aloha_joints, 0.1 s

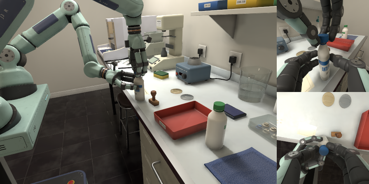R joints -37 47 -29 77 -23 78 77, 653 -67 152, 1 -3 -100, 12 -99 3, 20, tips 0 -22 177, 15 19 177, -15 22 178. L joints 4 52 15 126 -9 -64 80, 649 -62 82, 71 -66 -24, -68 -73 -1, 28, tips 0 29 175, 15 -22 177, -15 -22 177. Torso joints 537. Camera 413 -834 401, 27 87 -41, 95 -32 -6
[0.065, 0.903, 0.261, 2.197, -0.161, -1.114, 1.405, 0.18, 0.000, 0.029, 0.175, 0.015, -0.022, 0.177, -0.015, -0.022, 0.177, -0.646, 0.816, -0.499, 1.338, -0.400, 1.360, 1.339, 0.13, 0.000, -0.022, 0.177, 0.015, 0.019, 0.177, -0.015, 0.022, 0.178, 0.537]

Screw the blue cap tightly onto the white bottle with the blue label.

[0.066, 0.902, 0.262, 2.197, -0.160, -1.114, 1.407, 0.09, 0.000, 0.011, 0.169, 0.015, -0.008, 0.172, -0.015, -0.008, 0.172, -0.637, 0.802, -0.491, 1.352, -0.388, 1.352, 1.331, 0.14, 0.000, -0.023, 0.177, 0.015, 0.020, 0.177, -0.015, 0.022, 0.177, 0.537]
